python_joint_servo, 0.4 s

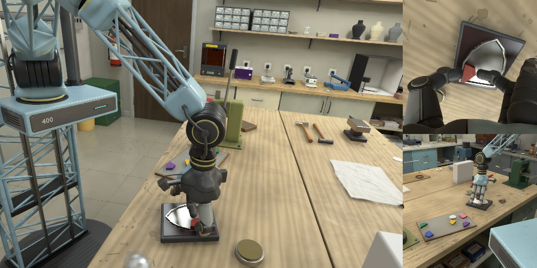R joints 28 50 37 100 -38 46 -114, 732 -14 33, -4 3 -100, -78 62 6, 27, tips 0 -26 158, 30 120 161, 0 24 160, -30 120 161. Torso joints 565. Camera 1003 -482 509, -47 79 -39, 84 53 7
arm.servo_j([0.496, 0.881, 0.649, 1.743, -0.657, 0.798, -1.997])
arm.gripper.move(0.027)
arm.move_thumb(0.000, -0.026, 0.158)
arm.move_index(0.030, 0.120, 0.161)
arm.move_middle(0.000, 0.024, 0.160)
arm.move_ring(-0.030, 0.120, 0.161)
torso.move(0.565)

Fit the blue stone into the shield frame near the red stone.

arm.servo_j([0.501, 0.821, 0.696, 1.788, -0.654, 0.824, -2.050])
arm.gripper.move(0.036)
arm.move_thumb(0.000, -0.030, 0.158)
arm.move_index(0.030, 0.122, 0.159)
arm.move_middle(0.000, 0.028, 0.160)
arm.move_ring(-0.030, 0.123, 0.158)
